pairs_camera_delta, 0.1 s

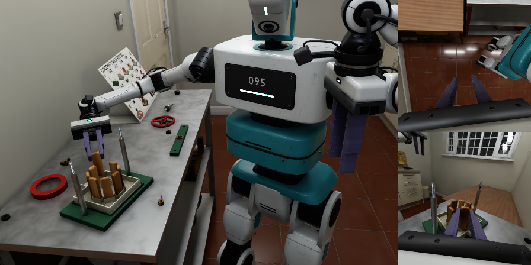R -326 72 1025, 33 63 -70, -94 20 -26, 25. L 263 47 600, 7 88 46, -1 -46 89, 44. Base. Camera 641, -7 -88 -46

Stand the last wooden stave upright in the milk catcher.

R: position x=+15 y=+4 z=-7 rotation rx=-0.3 ry=+0.2 rz=-0.4 grip=-10 | L: position x=+0 y=+0 z=+0 | base forward=+0 left=+0 turn_left=+0.0
